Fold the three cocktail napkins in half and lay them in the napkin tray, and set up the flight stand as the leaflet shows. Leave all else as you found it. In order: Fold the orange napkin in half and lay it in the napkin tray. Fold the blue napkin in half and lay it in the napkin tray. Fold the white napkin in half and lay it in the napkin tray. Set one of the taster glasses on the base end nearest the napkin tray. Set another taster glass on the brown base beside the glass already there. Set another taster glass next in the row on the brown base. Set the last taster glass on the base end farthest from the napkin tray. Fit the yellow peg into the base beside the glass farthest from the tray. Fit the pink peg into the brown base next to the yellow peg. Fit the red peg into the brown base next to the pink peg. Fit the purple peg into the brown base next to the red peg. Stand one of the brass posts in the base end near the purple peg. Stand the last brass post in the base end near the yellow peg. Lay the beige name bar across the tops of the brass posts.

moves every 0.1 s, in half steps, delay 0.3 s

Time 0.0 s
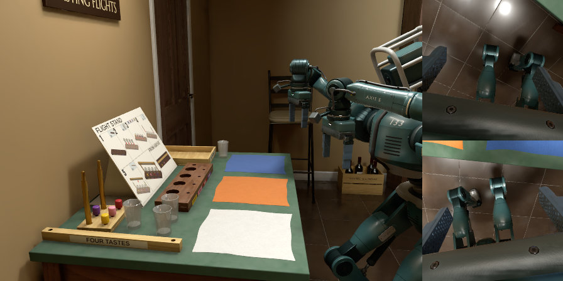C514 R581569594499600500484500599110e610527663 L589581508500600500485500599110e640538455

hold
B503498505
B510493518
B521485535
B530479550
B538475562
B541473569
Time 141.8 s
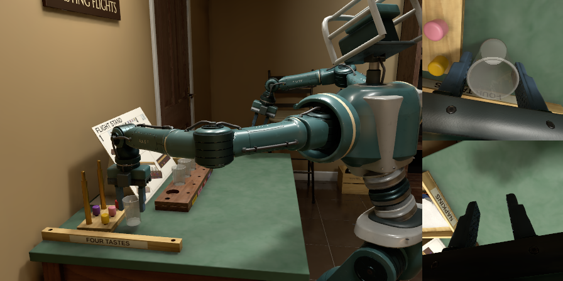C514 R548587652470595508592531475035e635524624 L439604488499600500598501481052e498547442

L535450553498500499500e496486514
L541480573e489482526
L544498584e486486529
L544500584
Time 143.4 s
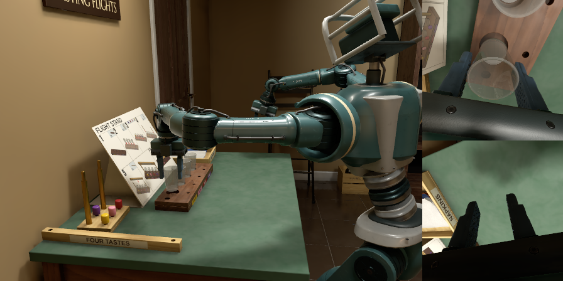C514 R548587652470595508592531475035e635524624 L462599532500600499598500482052e490543463

L500500500
L498504503
L498508503
L499510502
L500508500
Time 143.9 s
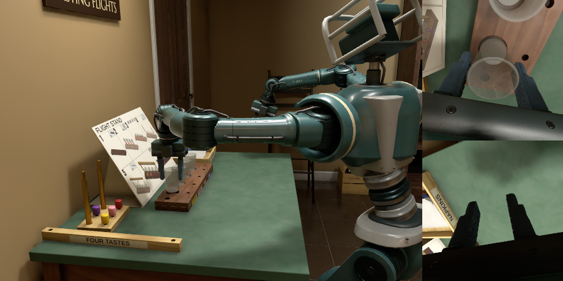C514 R548587652470595508592531475035e635524624 L462600532500600499598500482052e490543464

L500508500
L500508500
L500510500
L500508500
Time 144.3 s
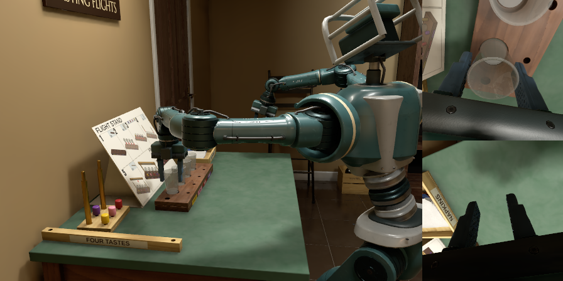C514 R548587652470595508592531475035e635524624 L462602532500600499598500482052e490543464

L500508500
L500508500
L500508500
L500508500
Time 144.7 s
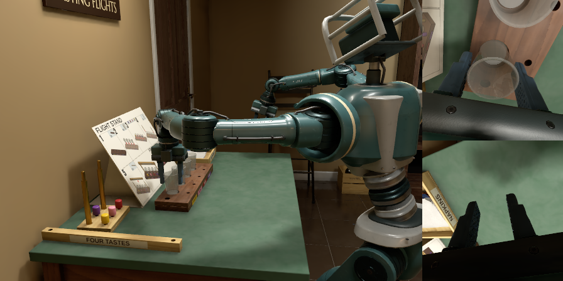C514 R548587652470595508592531475035e635524624 L462604532500600499598500482052e490544464

L500500500
hold
hold
hold
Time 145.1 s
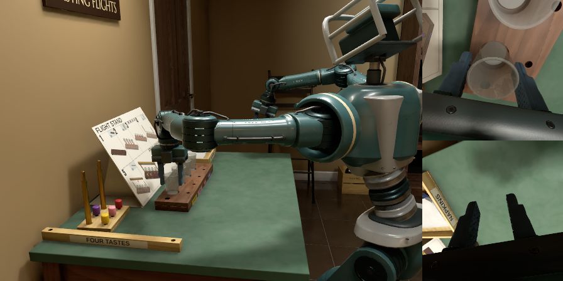C514 R548587652470595508592531475035e635524624 L462605532500600499598500482052e490544464

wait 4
L502500501500500500514
hold
hold
hold
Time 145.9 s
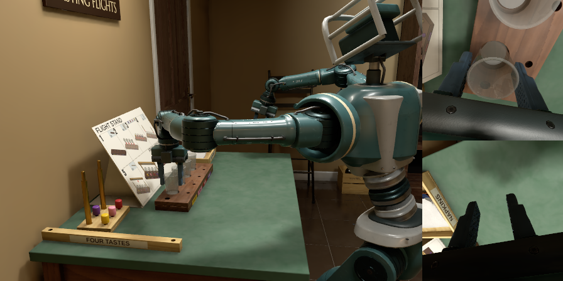C514 R548587652470595508592531475035e635524624 L462605532500600499598500482052e490544464

L500492500
L500468500
L500446500
L500436500
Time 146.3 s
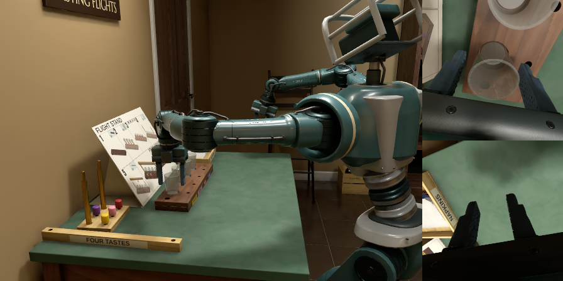C514 R548587652470595508592531475035e635524624 L462605533500600499598500482066e490544464

L500442500500500500503
L500466500
hold
hold
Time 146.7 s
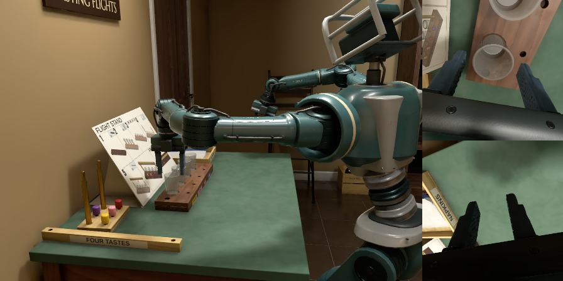C514 R548587652470595508592531475035e635524624 L462594533500600499598500482066e490542464

hold
hold
L488500481502486501497
L476502464505472503500
L469502455507464504500
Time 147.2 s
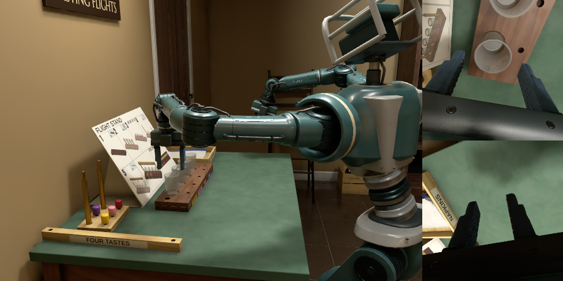C514 R548587652470595508592531475035e635524624 L462591533500600499598500482069e490541464

L471502456507464504497
L473500457505464503500
L471500456505464503497
L471502456505464503500
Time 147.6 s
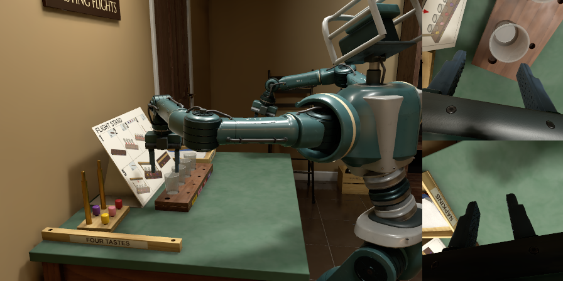C514 R548587651470595508592531475035e635524624 L457591525498600503600502501063e491542459

L471502456505464503497
L471502456505464503500
L469502455505464503497
L471502456507466504500
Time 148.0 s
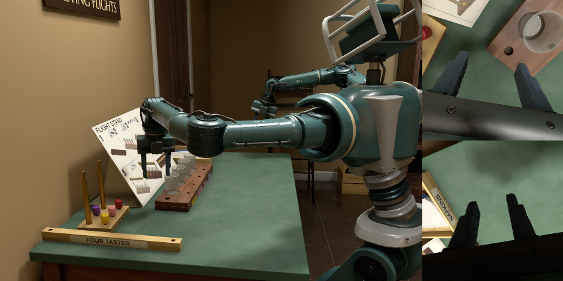C514 R548587652470595508592531475035e635524624 L452592516494600506596504527057e494544451

L471500456506466506497
L472500454504464505500
L471500456505464503497
L471502456505464503500
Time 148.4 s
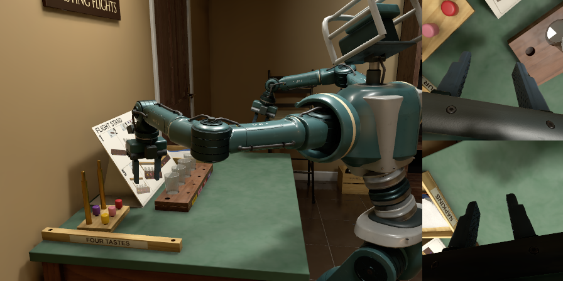C514 R548587652470595508592531475035e635524624 L446592507490599508586505551051e496545445

L469502455505464503500
L470502453505464503500
L471502456507464504497
L466512464506466506500
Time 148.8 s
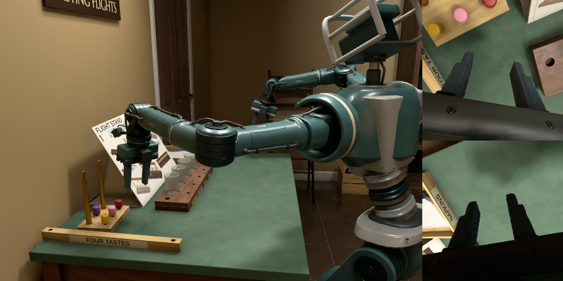C514 R548587652470595508592531475035e635524624 L439592496484598508567505574048e499546440

L460522473504466505500
L456528480505464503500
L458528481505464503500
L459528479505464503500
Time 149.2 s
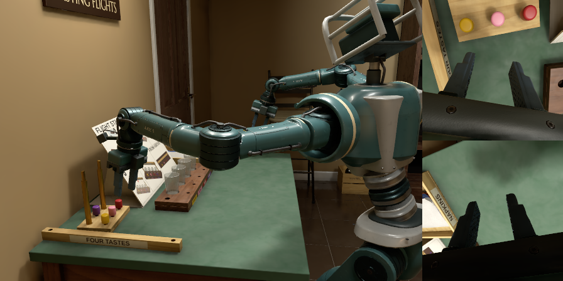C514 R548587651470595508592531475035e635524624 L432594488479597507546503589045e501547438

L461526480505468503497
L475518487502480504500
L490506494501492503500
hold
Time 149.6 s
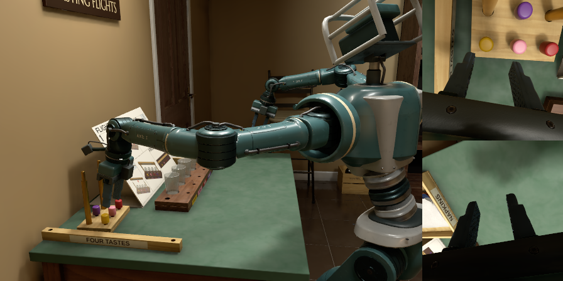C514 R548587652470595508592531475035e635524624 L424600485476597505525501597045e499547440

hold
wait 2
L497522501500500500497
L493544500
L491546499501498498500
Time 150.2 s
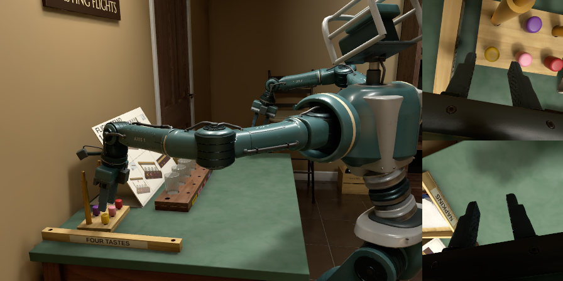C514 R548587652470595508592531475035e635524624 L422601483474596505519500598042e499547441

L493532500501500498497
L494524501500500500500
L496522502
L496514502
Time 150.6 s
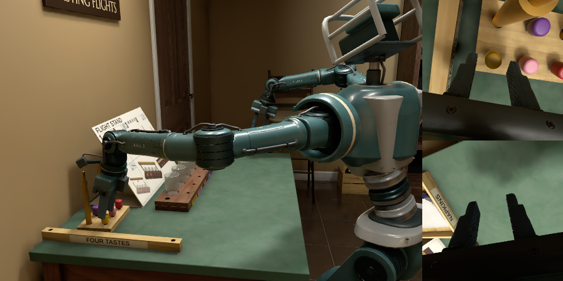C514 R548587652470595508592531475035e635524624 L421608483475597505518500598039e498548442

hold
hold
hold
L500500500500500500464
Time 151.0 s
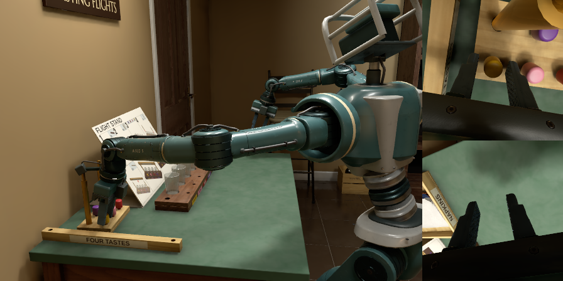C514 R548587652470595508592531475035e635524624 L420612484475597505518500598036e497549444

hold
hold
hold
hold
hold
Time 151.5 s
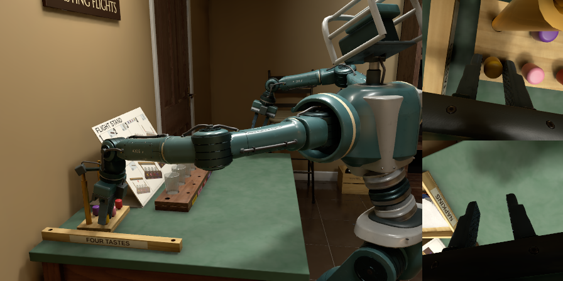C514 R548587652470595508592531475035e635524624 L420612484475597505519500598021e497549444

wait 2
L500494500
L500486500
L500476500
L500468500
L500456500
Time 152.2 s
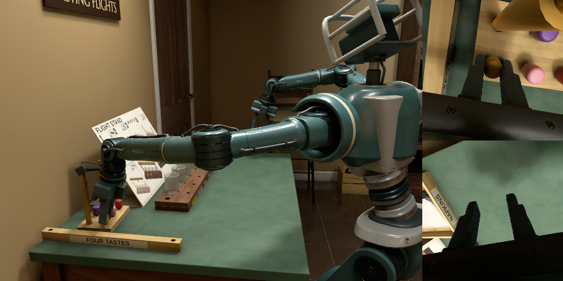C514 R548587652470595508592531475035e635524624 L420612484475597505518500598020e497549444

L500450500
L500464500
hold
hold
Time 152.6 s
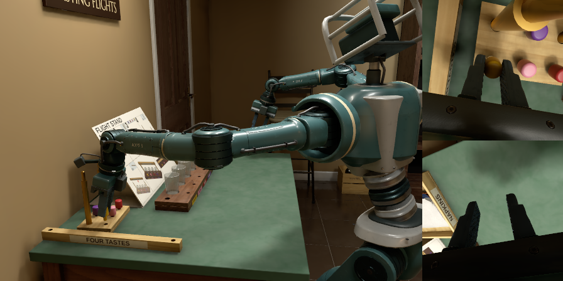C514 R548587652470595508592531475035e635524624 L420605484475597505518500598020e497548443

hold
hold
L532498506
L565496513
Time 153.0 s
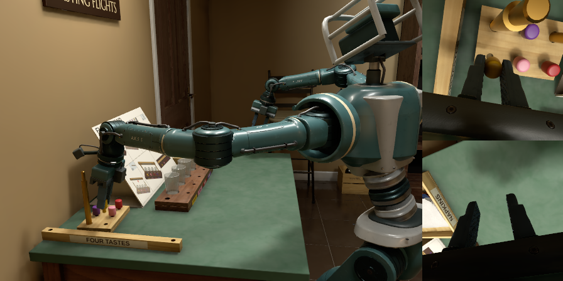C514 R548587652470595508592531475035e635524624 L419600484475597505518500598020e497547443

L581492513
L581494513
L580496515
L581496518
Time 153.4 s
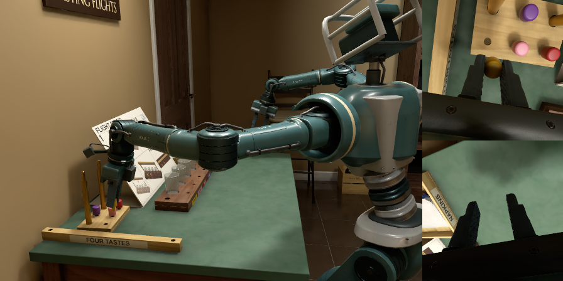C514 R548587651470595508592531475035e635524624 L430599486474596505518500598020e502547436

L574496532
L567500547
L564504556
L564504559
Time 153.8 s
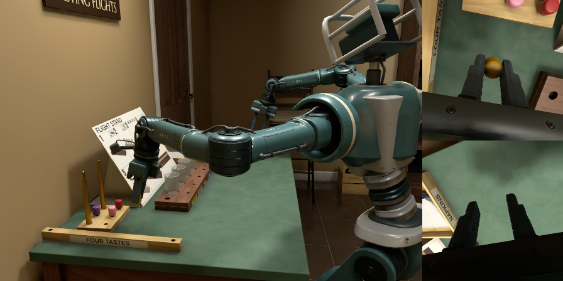C514 R548587651470595508592531475035e635524624 L446598490474596505518500598020e507547429

L563504558
L563504558
L563504558
L561504557
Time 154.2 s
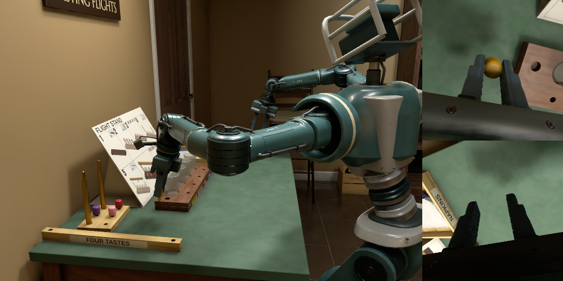C514 R548587652470595508592531475035e635524624 L459599502474596505518500598020e505547432

L543506555
Re500500500 L524508555e472496544
L514508553
L514506553500502500500
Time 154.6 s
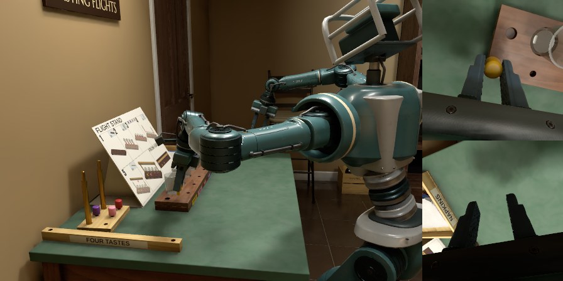C514 R548587652470595508592531475035e635524624 L470600513474596505518500598020e501548436

L515510552
L512508548
L507504530
L503500511
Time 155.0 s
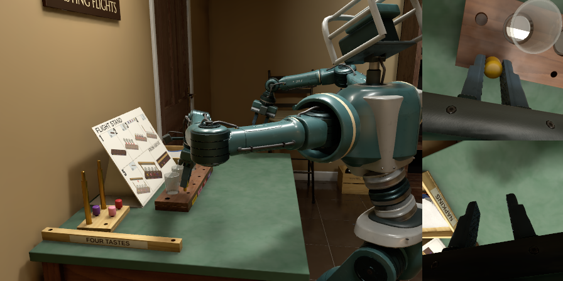C514 R548587652470595508592531475035e635524624 L474602524474597505519500598020e496547446

L500500500
hold
L500502500
L502504501
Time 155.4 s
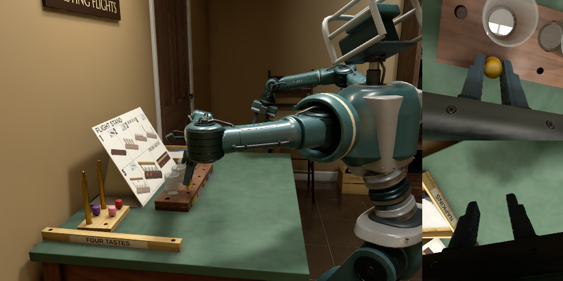C514 R548587651470595508592531475035e635524624 L475602529474596505519500598020e493547452

L502506501
L502508501
L502508501
L500508500
L500508500
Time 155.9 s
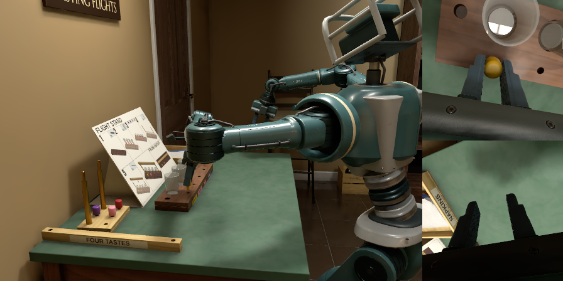C514 R548587652470595508592531475035e635524624 L475603529474596505519500598020e493547452

L500508500
L500508500
L499508502
L500508500
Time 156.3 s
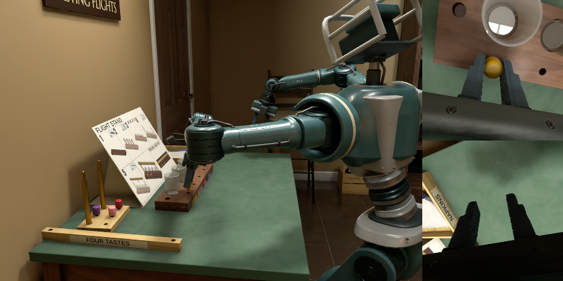C514 R548587652470595508592531475035e635524624 L475605529474596505519500598020e493548452

L500508500
L500510500
L500510500
L500512500
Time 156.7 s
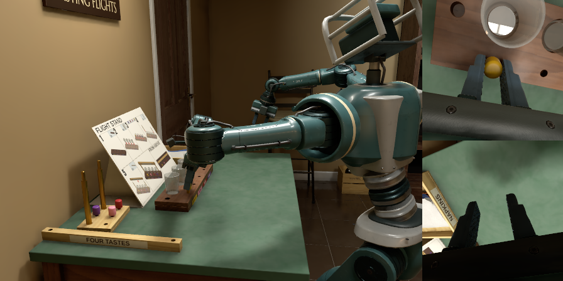C514 R548587652470595508592531475035e635524624 L475606530474596505519500598020e493548453

L500500500
hold
hold
hold
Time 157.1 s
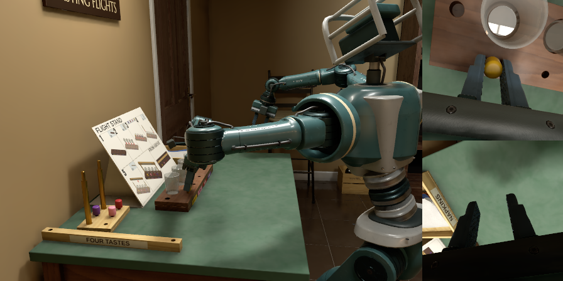C514 R548587652470595508592531475035e635524624 L475608530474596506519500598020e493549453

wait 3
L503504499
L503508499
L501516498
L500520500
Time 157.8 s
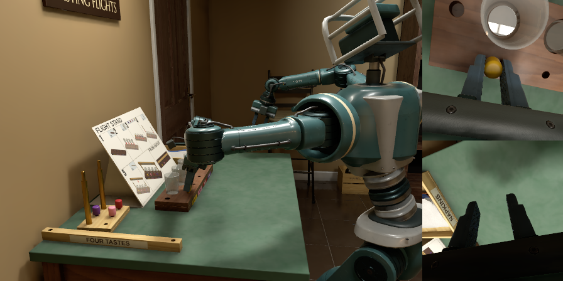C514 R548587652470595508592531475035e635524624 L475608530474597505519500598020e493549453

L501520498
L501518498
L501518498
L501522498
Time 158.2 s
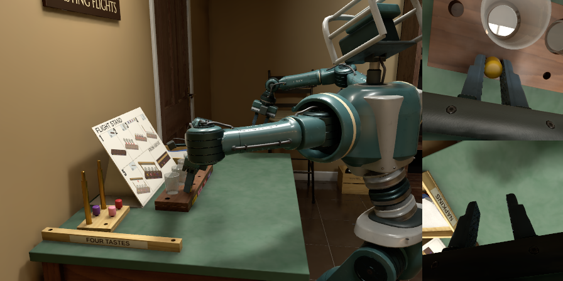C514 R548587651470595508592531475035e635524624 L475609530474596506519499598020e493549453

L501524498
L501526498
hold
hold
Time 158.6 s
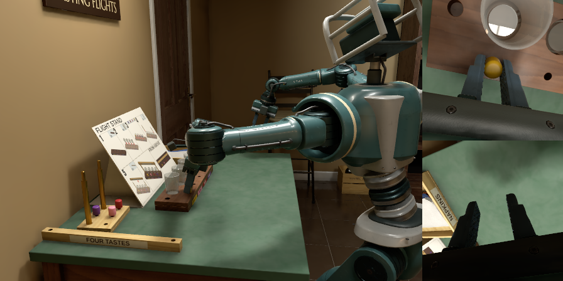C514 R548587651470595508592531475035e635524624 L475609530473596506519499598020e493549453

hold
L501528498
hold
L501526498
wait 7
L500512500499500497500
L501518498
L503518499498500496500
L501516498
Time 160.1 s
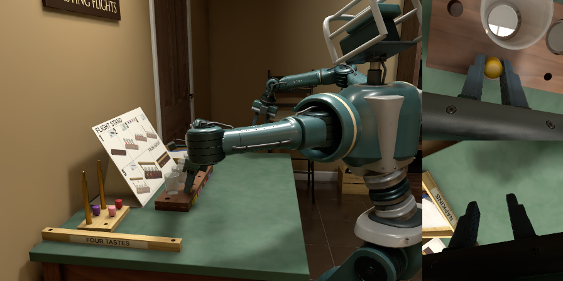C514 R548587651470595508592531475035e635524624 L475609530473596506519499598020e493549453

L501514498
L501512498
hold
L503510499
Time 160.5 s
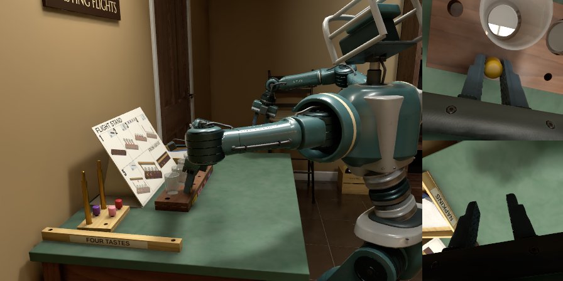C514 R548587651470595508592531475035e635524624 L475609530473596505519500598020e493549453

hold
hold
L501508498
L501506498
L501504498
L503502499
L503500499
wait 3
L503498499
hold
hold
L500500500500500500500
hold
hold
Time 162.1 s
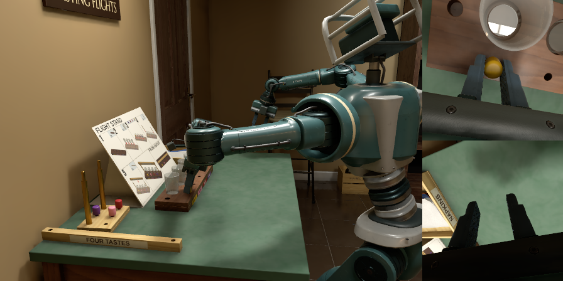C514 R548587652470595508592531475035e635524624 L475609530474596505519500598020e493549453

hold
L500500500500500500506
hold
L500500500500500500514
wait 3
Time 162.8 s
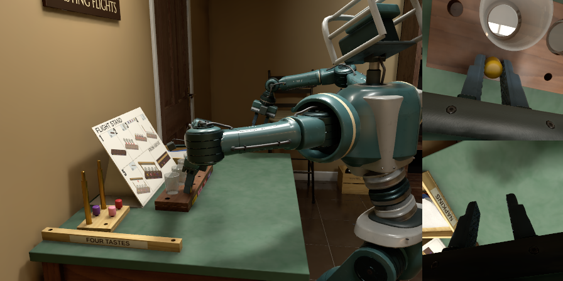C514 R548587652470595508592531475035e635524624 L475609530474596505519500598029e493549453

L503492499500500500503
L509472496
L514454497500500500503
L514448497
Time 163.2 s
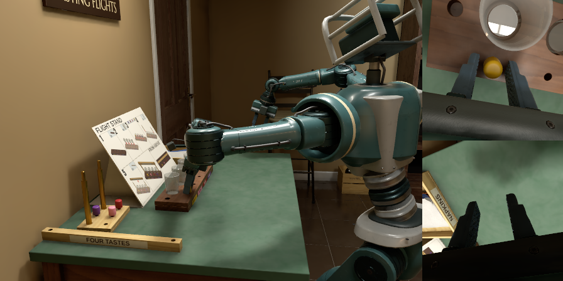C514 R548587652470595508592531475035e635524624 L475609530474596505519500598037e493549453

L511456497
L507476497
L503492499
hold
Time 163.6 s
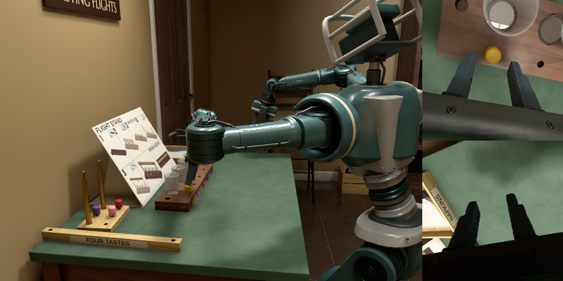C514 R548587652470595508592531475035e635524624 L478599529474596505519500598040e493547452

hold
L483498463
L467496425501498498500
L459496403
L457496407
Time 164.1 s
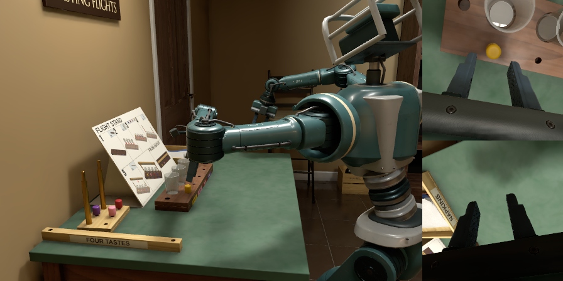C514 R548587652470595508592531475035e635524624 L478598529474596505519500598040e494547450

L443496424
L428498441
L420500450
L420502450
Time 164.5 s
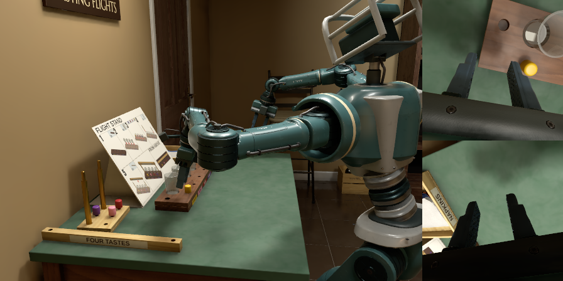C514 R548587651470595508592531475035e635524624 L471597512475597505518499598040e501547437

L420500450
L420500455
L412506475
L404514499
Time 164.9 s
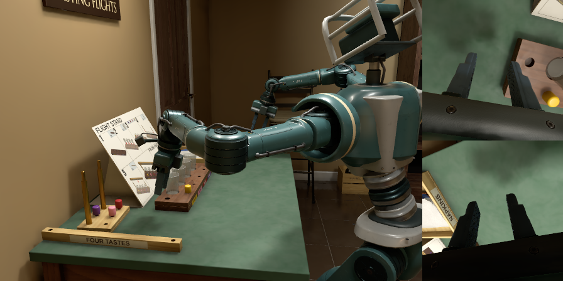C514 R548587652470595508592531475035e635524624 L455597500475597505518500598040e504547432

L398518512
L404516513501500503500e462500564
L441510508e476496542
L478504505
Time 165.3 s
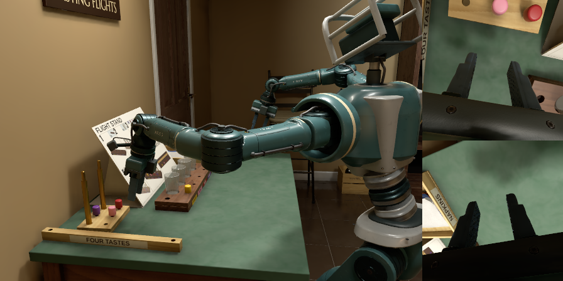C514 R548587651470595508592531475035e635524624 L437599494475597505518500598040e501548437

hold
hold
L500500500
hold
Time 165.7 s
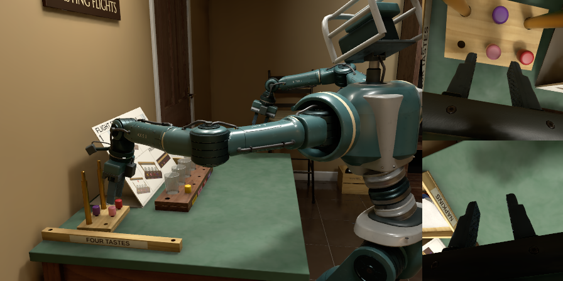C514 R548587652470595508592531475035e635524624 L424601495475597505518500598040e496547446

L496512500500500500497
L489534503
L486546503
L489538503
L493526500500500500497
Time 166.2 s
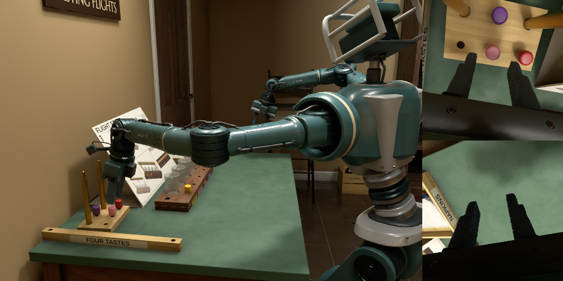C514 R548587652470595508592531475035e635524624 L424602495474597505518500598038e496548446

L494522501
L494518501
hold
hold
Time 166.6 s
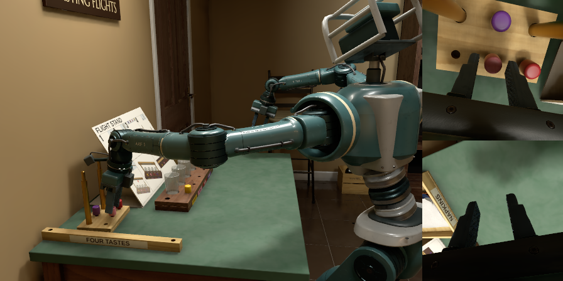C514 R548587652470595508592531475035e635524624 L421609496475597505518500598034e495549449

hold
L500500500500500500466
hold
hold
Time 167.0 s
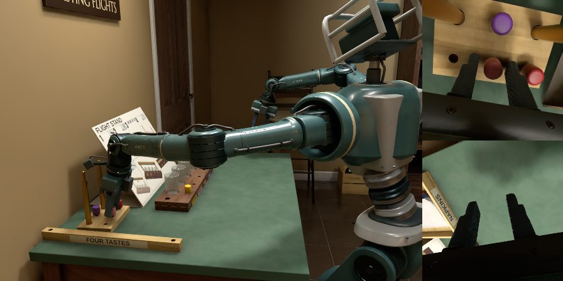C514 R548587652470595508592531475035e635524624 L421612496475597505518500598034e494550450

hold
hold
hold
hold
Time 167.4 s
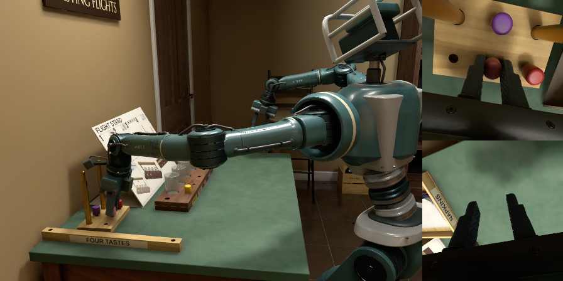C514 R548587652470595508592531475035e635524624 L421612496475597505518500598020e494550450

hold
L500494500
L500488500
L500476500
L500468500
L500454500
L500450500
